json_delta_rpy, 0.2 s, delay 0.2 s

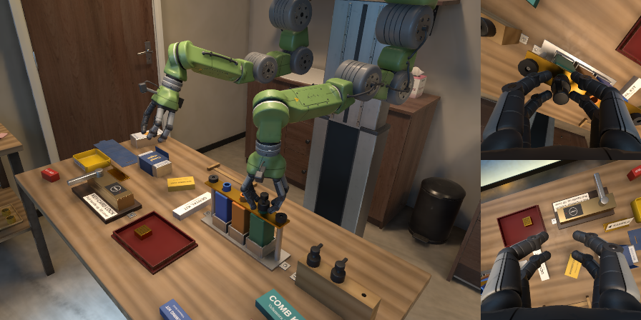R 620 -274 1061, 46 -6 -88, -24 -97 -6, 37, tips 18 -26 146, 18 26 146, -18 26 146, -18 -26 146. L 554 129 980, 0 0 -100, 45 -89 0, 28, tips 18 22 147, 18 -22 147, -18 -22 147, -18 22 146. Base. Camera 1131 599 1496, -63 -62 -47, -71 71 3

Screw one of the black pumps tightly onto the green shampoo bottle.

{"right": {"grip": 0.30}, "left": {"grip": 0.17, "thumb": {"thumb_x": 0.0, "thumb_y": -5.0, "thumb_z": 0.0}, "index": {"index_x": 0.0, "index_y": 5.7, "index_z": 0.3}, "middle": {"middle_x": 0.0, "middle_y": 5.6, "middle_z": 0.1}, "ring": {"ring_x": 0.0, "ring_y": -4.8, "ring_z": -0.3}}}
